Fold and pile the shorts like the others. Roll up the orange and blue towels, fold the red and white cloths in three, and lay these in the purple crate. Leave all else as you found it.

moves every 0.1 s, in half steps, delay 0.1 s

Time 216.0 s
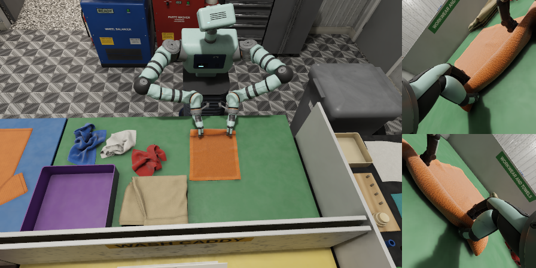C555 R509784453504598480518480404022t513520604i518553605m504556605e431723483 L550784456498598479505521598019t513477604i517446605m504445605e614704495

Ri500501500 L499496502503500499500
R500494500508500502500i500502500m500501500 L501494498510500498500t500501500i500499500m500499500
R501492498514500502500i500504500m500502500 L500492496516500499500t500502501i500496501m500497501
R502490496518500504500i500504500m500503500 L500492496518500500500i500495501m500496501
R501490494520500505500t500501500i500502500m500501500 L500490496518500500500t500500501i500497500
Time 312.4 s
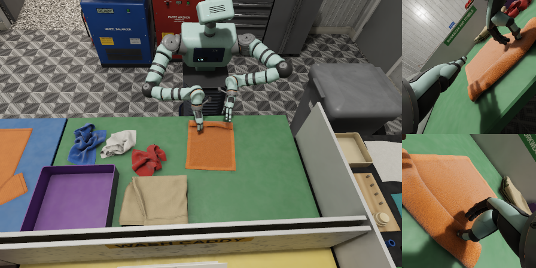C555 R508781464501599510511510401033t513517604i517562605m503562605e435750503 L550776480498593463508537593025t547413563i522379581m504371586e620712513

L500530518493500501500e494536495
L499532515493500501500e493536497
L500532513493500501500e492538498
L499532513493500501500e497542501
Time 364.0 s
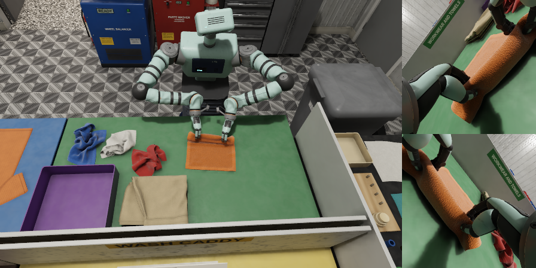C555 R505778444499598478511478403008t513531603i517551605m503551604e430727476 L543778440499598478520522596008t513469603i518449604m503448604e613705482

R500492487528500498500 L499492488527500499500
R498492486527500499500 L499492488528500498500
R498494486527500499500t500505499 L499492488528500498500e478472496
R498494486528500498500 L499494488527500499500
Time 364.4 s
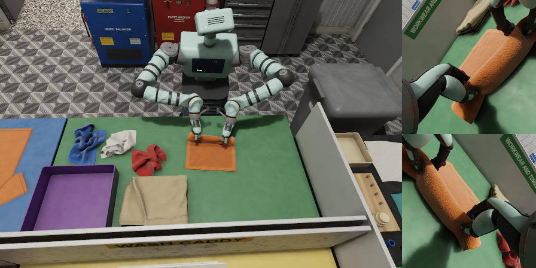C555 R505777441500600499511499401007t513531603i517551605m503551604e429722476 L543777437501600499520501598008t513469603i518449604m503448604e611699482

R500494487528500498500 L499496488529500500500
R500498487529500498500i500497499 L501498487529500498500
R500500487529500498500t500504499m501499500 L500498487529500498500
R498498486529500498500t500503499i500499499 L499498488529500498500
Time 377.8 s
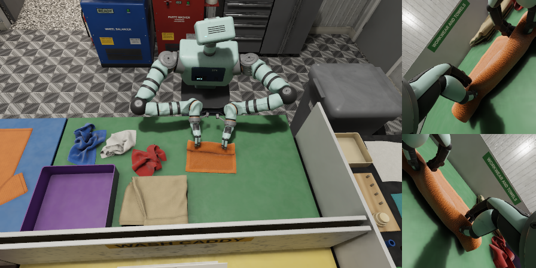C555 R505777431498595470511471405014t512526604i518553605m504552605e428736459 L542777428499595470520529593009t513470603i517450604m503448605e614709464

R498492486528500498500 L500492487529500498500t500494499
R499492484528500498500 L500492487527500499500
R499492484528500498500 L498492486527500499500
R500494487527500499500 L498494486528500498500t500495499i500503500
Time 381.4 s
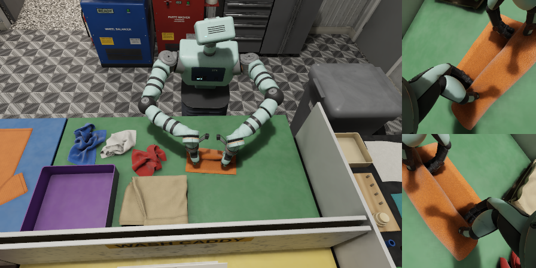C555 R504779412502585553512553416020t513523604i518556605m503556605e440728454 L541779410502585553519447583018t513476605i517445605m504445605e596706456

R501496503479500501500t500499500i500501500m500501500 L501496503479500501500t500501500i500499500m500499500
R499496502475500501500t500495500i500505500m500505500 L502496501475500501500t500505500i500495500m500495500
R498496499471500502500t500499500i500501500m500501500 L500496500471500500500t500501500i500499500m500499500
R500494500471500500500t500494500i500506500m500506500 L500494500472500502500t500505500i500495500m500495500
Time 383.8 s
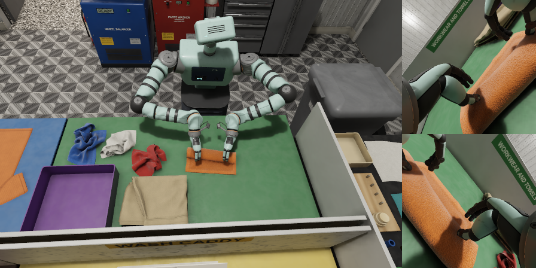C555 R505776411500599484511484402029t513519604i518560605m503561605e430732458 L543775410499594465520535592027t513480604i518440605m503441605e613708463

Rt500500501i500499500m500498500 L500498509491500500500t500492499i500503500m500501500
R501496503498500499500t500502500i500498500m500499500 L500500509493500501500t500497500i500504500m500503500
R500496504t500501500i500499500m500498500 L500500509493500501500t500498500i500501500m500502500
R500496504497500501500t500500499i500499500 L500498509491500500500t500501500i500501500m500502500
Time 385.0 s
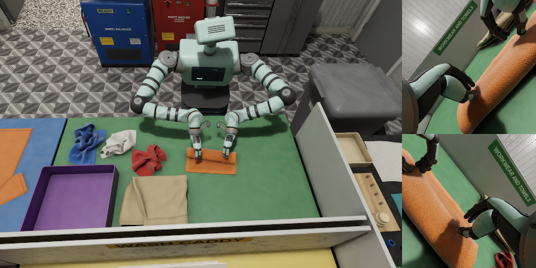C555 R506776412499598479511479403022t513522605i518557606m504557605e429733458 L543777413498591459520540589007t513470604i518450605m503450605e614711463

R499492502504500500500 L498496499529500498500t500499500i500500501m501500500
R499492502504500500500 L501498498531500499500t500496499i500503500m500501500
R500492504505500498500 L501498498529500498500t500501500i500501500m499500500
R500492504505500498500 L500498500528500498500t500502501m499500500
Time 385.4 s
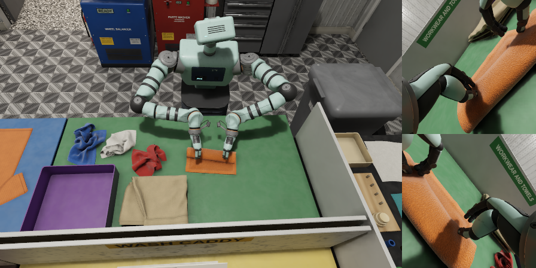C555 R505775412499599483511483402024t513521605i518557605m504558605e430731458 L543777413499598481520519596005t513469604i518451605m504451605e612704463

R499492502504500500500 L498498499529500498500t500503501i500498500m500499500e480476495
R499492502504500500500 L499498497529500498500i500499500
R500494504504500500500t500499500i500501500m500501500 L501498498528500498500t500503500i500497500m500497500
R500494509504500500500 L499496502529500498500t500504500i500497500m500497500
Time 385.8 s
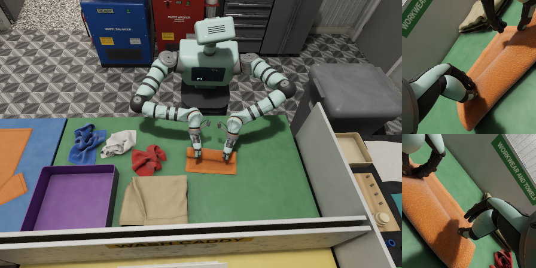C555 R505774412500599487511487401024t513521605i518558605m504558605e429730458 L543778413500600503520497598007t513471604i518450605m503450605e608699463

R501496516504500500500t500498500i500502500m500502500 L498494504529500498500t500503500
R500498518t500498500 L500492504525500499500t500505500i500495500m500495500
R500498518502500501500t500497500i500502500m500502500 L499494506521500499500t500503500i500497500m500497500
R500498518504500500500t500498500 L499494506516500499500t500506500i500494500m500494500
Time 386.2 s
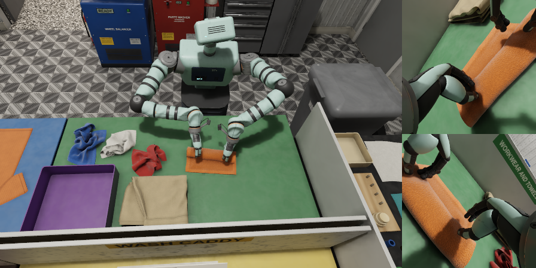C555 R506774415500599490511490401027t513520604i518559605m503559605e429730458 L543777413501597524520476595015t513475604i518447605m503447605e605697461

R501498521t500498500i500502500m500502500 L502494505513500500500t500503500i500498500m500498500
R501498521 L501494507512500499500t500507500i500494500m500494500
R500500518502500501500t500498500i500502500m500502500 L501494507507500499500t500502500i500498500m500498500
R500504513504500500500t500497500i500502500m500502500 L502498510491500500500t500506500i500493500m500494500e501492503
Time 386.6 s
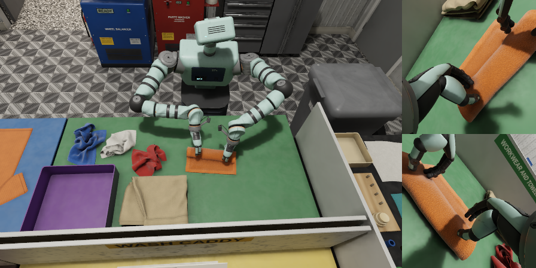C555 R506774418500600492511492401031t513518604i518561605m503561605e429730458 L543776414502594534520467592024t512479604i518442605m503442605e604697461

R500508509i500502500m500502500 L501500512475500501500t500502500i500498500m500498500
R501508507504500500500t500497500i500503500m500503500 L499500515471500502500t500507500i500493500m500493500
R501508507504500500500 L501500516471500502500t500502500i500498500m500498500
R502510505t500496500i500503500m500503500 L500502513475500501500t500507500i500494500m500493500
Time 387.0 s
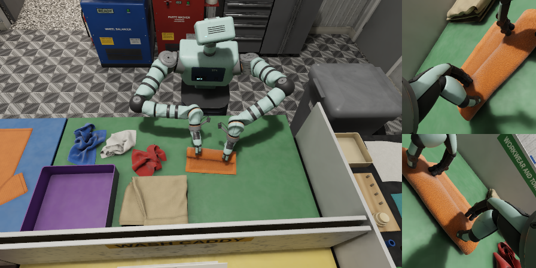C555 R506776421500600495511495401037t512515604i518564605m503564605e429730458 L543777416502598521520479596036t512485604i518436605m503436605e605695462

R500510504t500498500 L500504513477500502500t501502500i500498500m500498500
R499508506488500501500t500497500i500503500m500503500 L501506512473500501500t501505500i500495500m500495500
R500508509477500502500 L502506510469500501500t500502500i500498500m500499500
R500506509471500502500t500497500i500503500m500502500 L500508509466500502500t500504500i500497500m500497500
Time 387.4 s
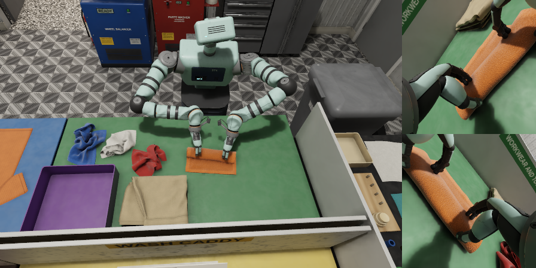C555 R506779421500600493511493401043t512512604i518567605m503567605e429732458 L543778418500600501520498598045t513489604i518432605m503431605e609696463

R500506509471500502500m500502500 L498508508466500502500
R500508509473500501500t501497500i500503500m500503500 L498508508468500503500t500504500i500497500m500497500
R501508507473500501500 L499508506471500502500t500502500e503538495
R501506507475500501500t500496500i500503500m500503500 L499510506471500502500t500504500i500496500m500496500e499538493
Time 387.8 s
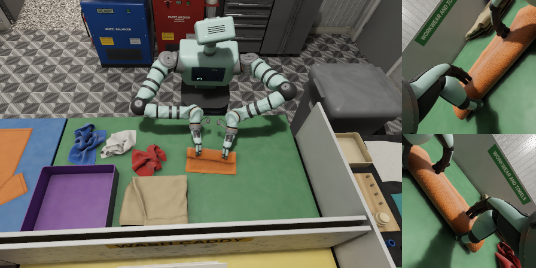C555 R506781422499596472512472405049t512509604i518570605m503570605e429738460 L543780419499597477520523595052t513493604i518428605m503428605e612704463

R498506508478500501500t500497500 L501508507472500502500
R500502504487500500500i500502500m500502500e504510502 L500504504484500501500t500502500
hold
hold
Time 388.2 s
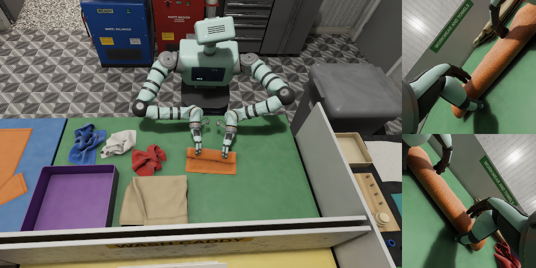C555 R506782423498590457512458410054t512507604i518573605m503573605e429743461 L543781419498591460520540590058t512495604i518425605m503425605e612711462

Rt501498500 Lt501503500
Rt501500500i500498500m500498500 Lt501500500i500502500m500502500
R498502499496500500500t501504500 L501504498496500500500
R499502497493500501500t501509500i500495500m500497500 L502504496493500501500t501498500i500502500m500503500
R499502497493500501500t501511500i500493500m500496500 L500504496491500500500t501496500i500502500m500501500
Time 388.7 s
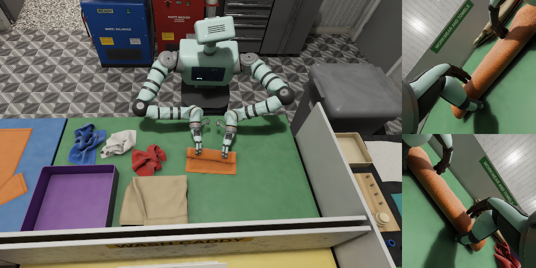C555 R506782423498590456512457411052t512508604i518572605m503572605e429743461 L543781419498591459520541589056t512495604i518426605m503426605e612711462

R500500496493500501500t501511499i500493500m500495500 L500504496491500500500t501492500i500505500m500502500
R499498497491500500500t500508499i500494500m500495500 L500504496491500500500t501489500i500508500m500504500
R500496500491500500500t500504499i500496499m500496499 L500502496491500500500t500493500i500505500
R500496500491500500500t499499500i500499500m500498500 L501500498489500499500t500491499i500507499m500506499
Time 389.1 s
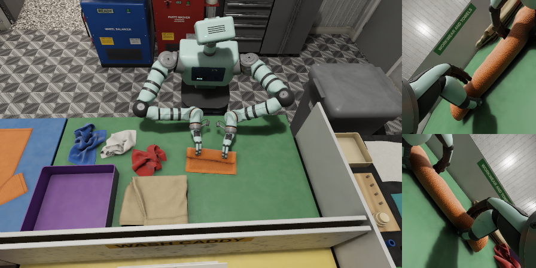C555 R506782422498587451512452413034t514520604i518565605m503567605e430744461 L543782418497588453520546586044t513487604i518431605m503429605e612714462

R500498500489500499500t499495501i500501500 L501498498489500499500t500493499i500506499m500506499
R500498500489500499500t499493501i500502501 L501498498489500499500
R498498499488500501500t500496500i500501500m500499500e505500498 L498498499488500501500t500498500m500503500
R498498499488500501500t500497500i500499500 L498500499487500500500t500500501m500503501e493514497
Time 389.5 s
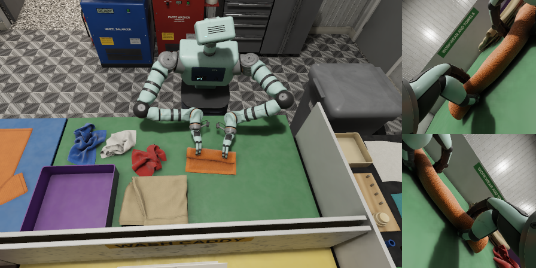C555 R506782421498583445512445417035t513517604i518565605m503565605e430746462 L543782417497585447520553583029t513478603i518438604m503435604e612717462

R501500498488500501500t500499500i500498500m500498500 L501500498487500500500t500501501
R501500498488500501500t500503500i500497500m500499500 L499498497487500500500t500502500m500501500
R498502499487500500500t500508499i500495499m500498499 L499500497487500500500t500503500i500500501m500501500
R499502497487500500500t501511498i500493498m500497499 L499500497484500501500t500503500
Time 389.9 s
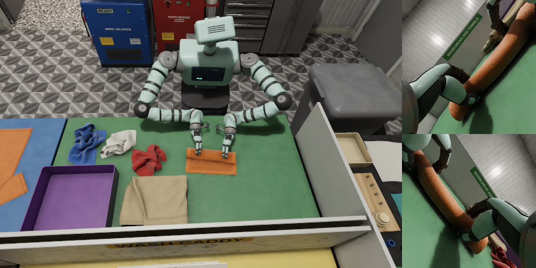C555 R506782420497578438512438422034t513517604i518563606m503564605e431747462 L543782416497579439520561577028t513479604i518439604m503438605e611721462

R499498497487500500500t500509499i500493499m500496500 L501500498484500501500t500501501i500501501m500502501
Rt500507499m500497500 L501498498i500501500m500501500
R501494498500500500500t500505499i500496500m500497500 L499496497500500500500t500495499i500504499m500502499
R499492497504500500500t500505499i499495499m500497500 L499494497504500500500t500490498i500507499m500504499
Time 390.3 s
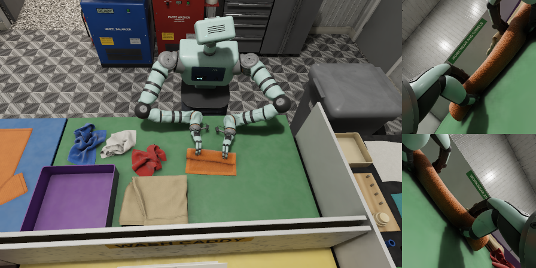C555 R506782419497573431513432428020t513526603i518557605m503560605e431748463 L543782415497573431519568571027t513479604i518439606m503439606e611725462

R499492497506500501500t500505499m500496500 L499492497506500501500i500507499
R499492497507500499500i500495499 L498492499507500499500t500493498m500503499
R498492499507500499500t500505499i500495499m500497499 L500492500507500499500t500496499e495480496
Rt500506499i500495499m500497499 L500494500t500499500i500501500m500501500
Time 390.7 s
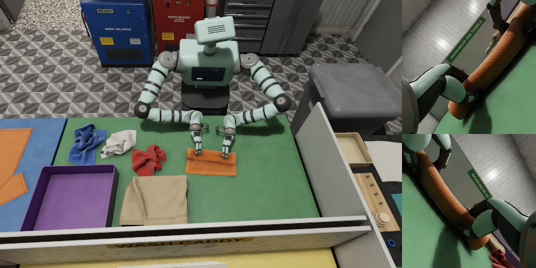C555 R506781418497576435512435425016t513528603i517555605m503557605e431747462 L543781414497576435519565574016t513472603i518444605m503442605e612723462

Ri500495499 Lt500501501
hold
Ri500494499m500497500 Lt500499500m500502500
Rt501506498
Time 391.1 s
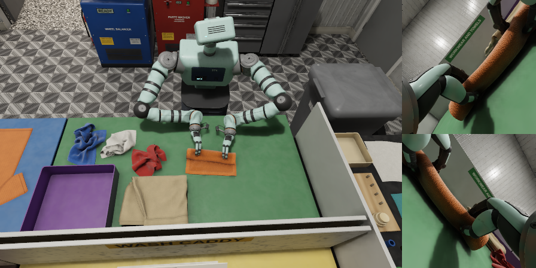C555 R506781418497577436512437424015t513528603i518554605m503556605e430746462 L543781414497577436519563575018t513474604i518444605m503443605e611721461

Li500502500
Rt500506499m500497499 Lt500497500
Rt500504499i500496499m500498499
R501496503 L501496503i500503499m500502500
R501494507504500500500t500503499i500497499 L500494509504500500500t500497499
R500490513511500501500t500505499i499496499e499490497 L501490516510500498500
R501488516513500500500t500508498i499494498m500497499e499488497 L501488521513500500500
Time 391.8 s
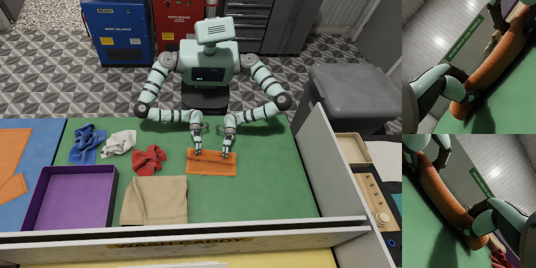C555 R506781419497578438513439422015t513527604i518554605m503556605e430746462 L543781415497578438519561577016t513473604i518445605m503444605e611720462

R500488518512500499500e499492497 L500488520513498500500
R500492520510500498500t501508498 L500492520512500499500
R500494518507502499500 L501494521507500499500
R500494520506502501500t501507498i500495499 L501494522504500500500
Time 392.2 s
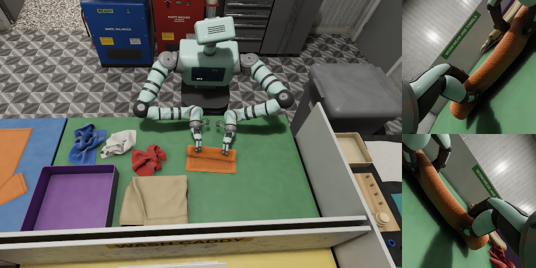C555 R506779423498583445512445417014t513528604i517553605m503555605e430745462 L543779420497584445520554582016t513473604i518445605m503444605e613717462

R501494522506500501500 L501494522506500501500
R501494522506500501500t501506498 L501494522507500499500
R500496518507500499500i500496499 L501494521507500499500
R500494504512500499500t500505499 L499494506512500499500e498478499
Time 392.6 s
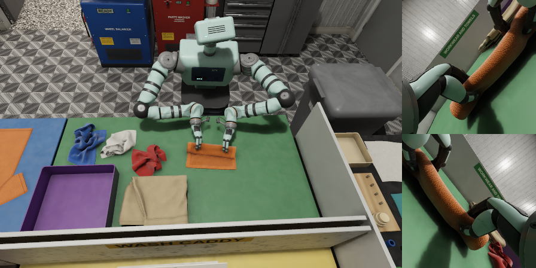C555 R506779427497586449512449415014t513528604i518553605m503555605e430747463 L543779424498586449520551584016t513473604i518445605m503444605e614716463

R500490491516500499500t500505499i500497499 L498490490516500499500
R498488481522500499500e496462489 L500488482523500498500
R499486479529500498500t500505499e495456487 L500486480529500498500
R499484479532500497500t500504499i500498500m500499500e496460489 L498486481531500499500t500495499i500503500m500502500
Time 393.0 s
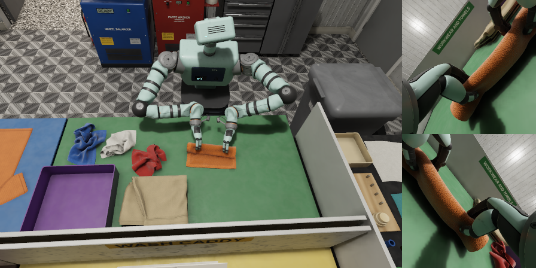C555 R506778425498593462511463408015t513526604i518553605m503555605e429743461 L544778422499593462520537591016t513474604i518445605m503445605e614709463

R499486479531500499500e498466490 L498486481531500499500i500504499m500502499
R498488481529500498500t500504499e499470493 L499486484529500498500t500493498
R499492484528500498500t500503499i500498500e501476494 L498490486528500498500t500493498i499504499m500502499
R498492486528500498500i500499500 L498492486528500498500t500496499i500501500m500501500
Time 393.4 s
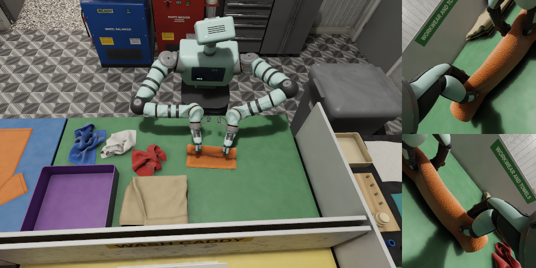C555 R506776421499599485511485402015t513526604i518553605m503555605e429735459 L543776419499599485520515597014t513473604i518447604m503446604e612700464

R498492486527500499500t500502499 L501492485528500498500t500498499
R499492484527500499500 L501494485527500499500i500501500
R501494485528500498500t500502500 L500494487527498499500
R500496487528500498500t500502500i500499500 L498494486528498498500t500496499
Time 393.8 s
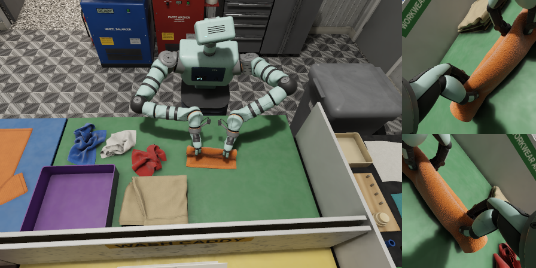C555 R506775418500600506511506401017t513525604i518554605m503555605e430731458 L543775416500600506520494598016t513474604i518446605m503446605e609695464

R498496486528500498500t500501500m500499500 L498496486529500498500
R499498484529500498500t500501500i499500500 L498498486529500498500
R499500484529500498500 L501500485529500498500
R499498484529500498500 L500500487529500498500
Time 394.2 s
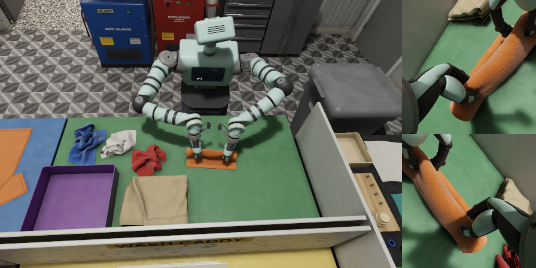C555 R506775415501596528511528405018t513524605i518554606m503554605e433729456 L543775412502596528520472594015t513474604i518446605m503446605e604695462

R499498484529500498500i500500499 L499500488529500498500
R499500488527500499500t500502499 L499498488527500499500
R500500491523500498500i501499500 L501502489525500499500
R500500491523500498500t500502499 L500502491525500499500
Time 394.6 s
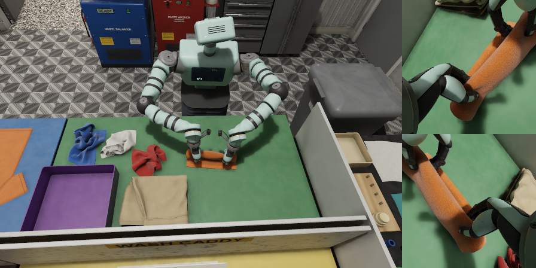C555 R506775412502587549512548413018t513524605i517555605m503554605e439728454 L543775410502588548519452586015t513474604i518446605m503446605e598700458

R499502488522500499500 L497502492525500499500
R499504488522500499500m501499501 L498502490522500499500
R500502491522500499500t500502500 L500502491521500499500
R499498497513500500500 L499500497512500499500
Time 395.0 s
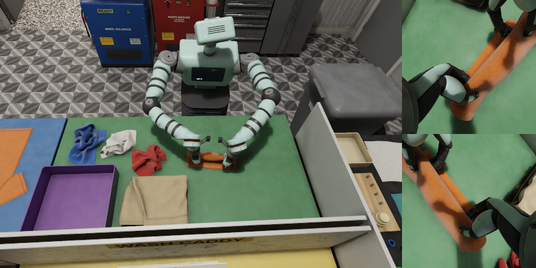C555 R505776410503577564512563423017t513524604i518554606m504554606e446728453 L543776407503577564519437575015t513473604i518446605m503446605e591706455

Rt500503499 L499498502504500500500
Rm500499499
hold
R499498502t500502500i499498499
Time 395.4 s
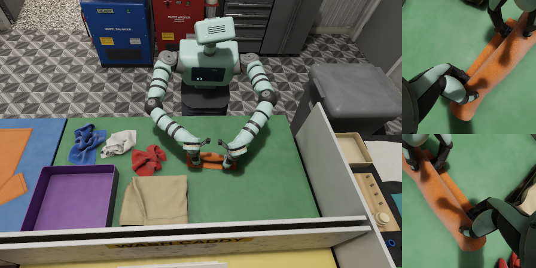C555 R505776410503575567512566426016t513525604i518554606m504554606e449728452 L543776407503574567519434573015t513473604i518446605m503446605e587709454

hold
R500496504507500499500m499499499 L500496504505500498500
R501494507518500500500 L500494509516500499500
R499494511521500499500i500499500 L500494513521500499500
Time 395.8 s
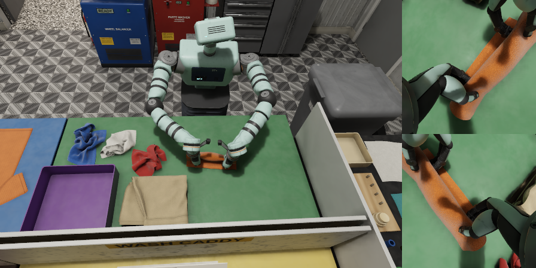C555 R505776410503573568512567427016t513525605i517553605m504554605e450728452 L543776407503573568519433572015t513473604i518446605m503446605e587709454

R500496518513500500500 L502496519516500499500e485530495
R499498522509500500500 L502498523512500499500e502524501
R501498522509500500500 L502498523509500500500e501518498
R501498516507500499500 L501498516506500501500e496516498
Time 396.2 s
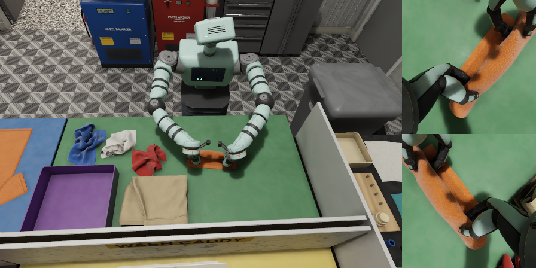C555 R505776413504564577513576436016t513525605i517553605m503554605e452728452 L543776411504564577518424562015t513473604i518446605m503446605e585713453

R499502506m500500501 L501502507504500500500e489520499
R498506499i501500500 L500506500e484522497
R500506496 L499506497e483524499
R500502496496500500500t500501499i500501500m501501500 L499504497496500500500t500498500
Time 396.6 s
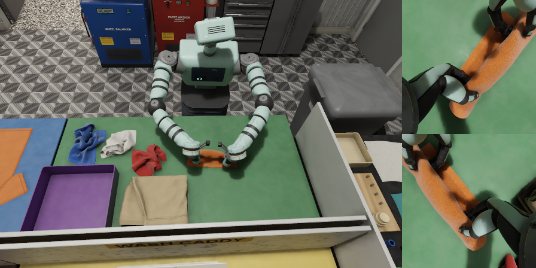C555 R505777414504562578513577438016t513525605i518554605m503554606e453729452 L543777412504561579518422560015t513473604i518446605m503446605e585716453

R500496500487500500500i500501500 L501498498486500502500t499500500i500501500m500500501
R499496502481500502500t500499499i500502500m501502499 L501496503479500501500t500503500i500499500m500498500
R497496501479500501500t500499500i500502500 L499494502478500501500t500504500i500499500m500498500
R498496499478500501500t500496500i500504500m500504499 L501496498476500500500t500506500i500496500m500496500
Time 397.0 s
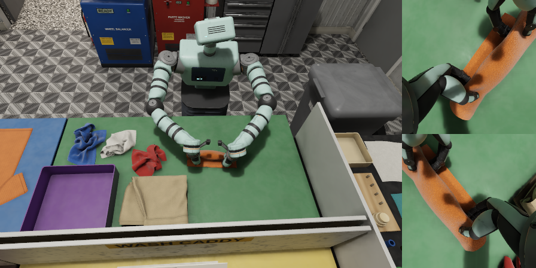C555 R506778413503570572512571431019t513524604i518556605m504556605e450729452 L543778411503570572519429568018t513476604i518445605m503445605e589715454

R500496496473500501500t500496500 L500496496473500501500t500505500i500496500
R500496496471500502500t500494500i500504500m499504500 L500496496472500502500t500506500i500494500m500495500
R500496496473500501500 L500496496474500503500t500503500i500497500
R499496497475500501500t500496501i500503500m500503501 L500496496475500501500t500503500i500497500m500496500
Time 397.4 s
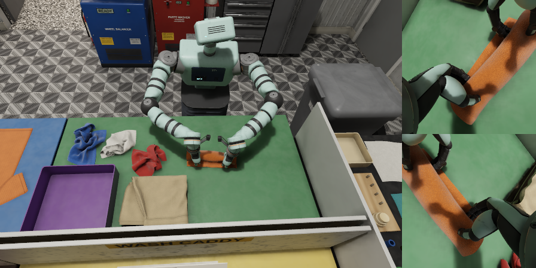C555 R505778411502583556512555418029t513519604i518560605m504560605e444729453 L543778409503583556519444581030t513482604i518439605m503440605e596712456

R499496497473500501500 L499496497473500501500
R497496496472500502500t500497500i500503500m500504500 L501496498472500502500t500503500i500497500m500497500
R499494497473500501500 L501496498472500502500
R499496497475500501500t500496500i500504500m500504500 L499496497475500501500t500504500i500496500m500497500
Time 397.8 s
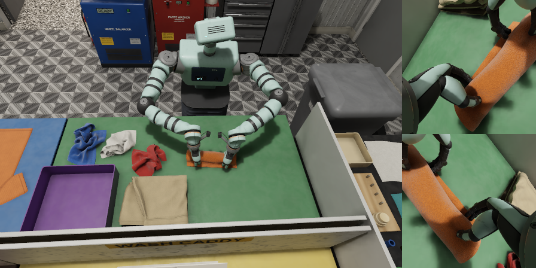C555 R505778409502591540512540409035t513516605i518563605m504563605e439730454 L543778407502591541520460589035t513484604i518437605m503436605e602710458

R501498498478500501500 L499496497478500501500
R499496497484500501500 L500496500484500501500
R500496500491500500500
L500498500
